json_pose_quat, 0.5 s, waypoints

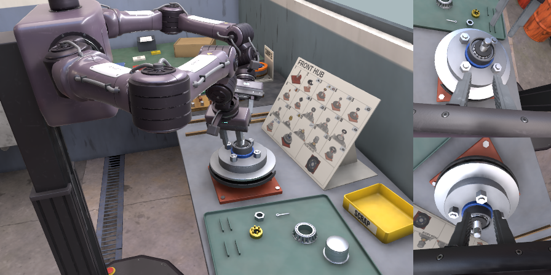R 422 -150 173, 18 29 -94, -85 53 0, 32. L 485 -31 177, -30 -66 -69, -95 18 24, 32. Base. Camera 199 -1010 705, 15 85 -50, 98 -21 -7
{"right": {"position": [0.422, -0.150, 0.173], "rotation": [0.154, -0.478, 0.861, 0.084], "gripper": 0.032}, "left": {"position": [0.485, -0.031, 0.177], "rotation": [0.362, 0.623, -0.676, 0.155], "gripper": 0.032}, "base": [0.000, 0.000, 0.000]}

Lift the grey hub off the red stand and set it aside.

{"left": {"position": [0.487, -0.069, 0.175], "rotation": [0.240, 0.529, -0.806, 0.115]}, "base": [0.000, 0.000, 0.001]}
